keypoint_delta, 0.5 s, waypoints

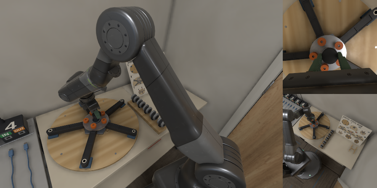R -204 538 498, 15 98 11, 63 -1 -78, 45. Base. Camera 641, 5 61 79, 100 -9 0

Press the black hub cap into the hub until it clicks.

R490511503507500488488501511 B500500500
